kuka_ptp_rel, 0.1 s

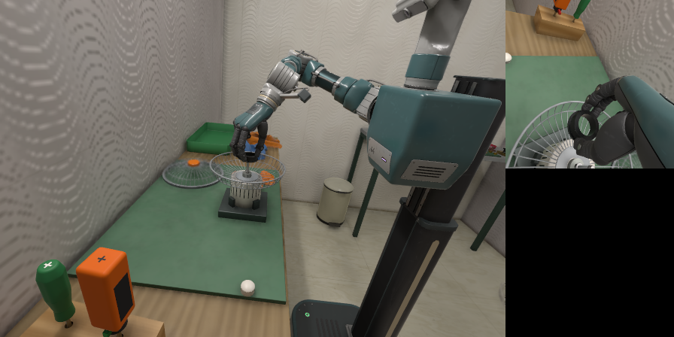R joints 112 42 -102 126 -104 56 -129, 447 12 228, 0 1 -100, 75 66 1, 35, tips 15 21 124, 24 72 126, 7 71 125, -10 42 56, -22 41 51. Torso joints 683. Base. Camera 420 621 464, 2 -91 -42, -99 -6 8

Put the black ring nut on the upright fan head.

PTP_REL {A1 -0.37, A2 2.59, A3 0.00, A4 -0.06, A5 2.03, A6 -0.47, A7 -4.90}
GRIP(19.8)
